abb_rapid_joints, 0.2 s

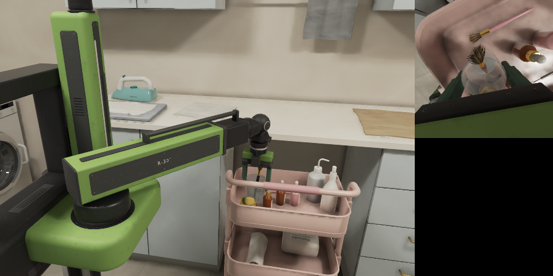R joints -52 93 0 -90 -28, 431 479 770, 0 0 -100, 98 -17 0, 79. Torso joints 526. Camera 458 -654 1408, -18 91 -37, 98 20 1
MoveAbsJ [-51.5,92.5,-0.1,-90.2,-28.5], vmax, fine, tool0;
g_MoveTo 78.9;
Set_torso [526.4];

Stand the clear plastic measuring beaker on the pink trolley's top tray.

g_MoveTo 74.0;
Set_torso [521.1];
